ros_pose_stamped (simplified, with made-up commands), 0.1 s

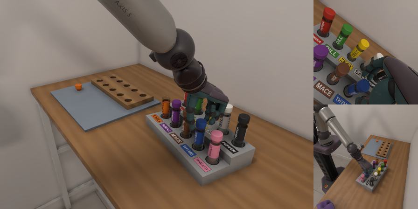R 590 -137 116, 0 0 -100, 99 -10 0, 45, tips 14 17 124, 24 77 125, 6 77 125, -10 41 62, -22 40 55. Base. Camera 184 -438 435, 57 67 -48, 77 -64 2
pose: {position: {x: 0.5902, y: -0.1374, z: 0.1163}, orientation: {x: 0.743, y: 0.669, z: -0.001, w: 0.001}}
gripper: {position: 0.0452}
thumb: {thumb_x: 0.0144, thumb_y: 0.0167, thumb_z: 0.1239}
index: {index_x: 0.0239, index_y: 0.0769, index_z: 0.1253}
middle: {middle_x: 0.0059, middle_y: 0.0769, middle_z: 0.1253}
ring: {ring_x: -0.0098, ring_y: 0.0405, ring_z: 0.0619}
little: {little_x: -0.0219, little_y: 0.0399, little_z: 0.0550}
base: {forward: 0.0000, left: 0.0000, turn_left: 0.000}

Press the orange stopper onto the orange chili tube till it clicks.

pose: {position: {x: 0.5895, y: -0.1257, z: 0.1400}, orientation: {x: 0.743, y: 0.669, z: -0.001, w: 0.001}}
gripper: {position: 0.0442}
thumb: {thumb_x: 0.0145, thumb_y: 0.0167, thumb_z: 0.1239}
index: {index_x: 0.0239, index_y: 0.0765, index_z: 0.1253}
middle: {middle_x: 0.0060, middle_y: 0.0766, middle_z: 0.1253}
ring: {ring_x: -0.0098, ring_y: 0.0397, ring_z: 0.0644}
little: {little_x: -0.0209, little_y: 0.0390, little_z: 0.0591}
